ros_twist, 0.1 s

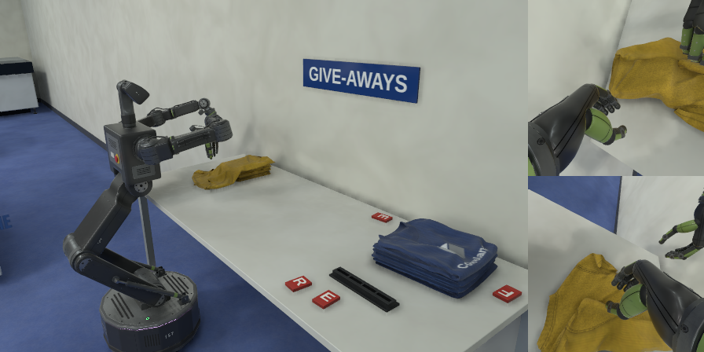R 446 33 142, -3 -11 -99, 33 94 -12, 31, tips 15 24 124, 21 70 125, 4 70 126, -13 71 122, -27 72 110. L 611 202 182, -2 7 -100, -66 75 7, 35, tips 15 -22 124, 21 -72 125, 4 -72 125, -13 -73 122, -28 -74 109. Base. Camera -569 -2020 828, 52 78 -34, 83 -56 -3

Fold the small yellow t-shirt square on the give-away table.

right_twist: {linear: {x: -0.016, y: 0.142, z: -0.065}, angular: {x: 0.00, y: 0.00, z: 0.00}}
right_gripper: {position: 0.033}
right_thumb: {thumb_x: 0.000, thumb_y: 0.000, thumb_z: 0.000}
right_index: {index_x: 0.000, index_y: 0.000, index_z: 0.000}
right_middle: {middle_x: 0.000, middle_y: 0.000, middle_z: 0.000}
right_ring: {ring_x: 0.000, ring_y: 0.010, ring_z: 0.000}
right_little: {little_x: 0.000, little_y: 0.000, little_z: 0.000}
left_twist: {linear: {x: 0.094, y: -0.031, z: -0.086}, angular: {x: 0.05, y: -0.21, z: -0.15}}
left_gripper: {position: 0.036}
left_thumb: {thumb_x: 0.000, thumb_y: 0.000, thumb_z: 0.000}
left_index: {index_x: 0.000, index_y: 0.000, index_z: 0.000}
left_middle: {middle_x: 0.000, middle_y: 0.000, middle_z: 0.000}
left_ring: {ring_x: 0.000, ring_y: 0.000, ring_z: 0.000}
left_little: {little_x: 0.000, little_y: 0.000, little_z: 0.000}
cmd_vel: {linear: {x: 0.000, y: 0.000}, angular: {z: 0.00}}
